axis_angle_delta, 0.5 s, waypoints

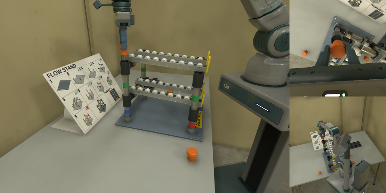R 616 -153 1115, 1 0 -100, 1 -100 0, 38. Base. Camera 680 560 1227, -19 -88 -43, -98 21 0

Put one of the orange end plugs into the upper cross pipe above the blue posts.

position: 0.0 0.2 -3.8; rotation: 0.21 0.98 -0.02 0.5; gripper: 2.8
base: 0.0 0.0 0.0
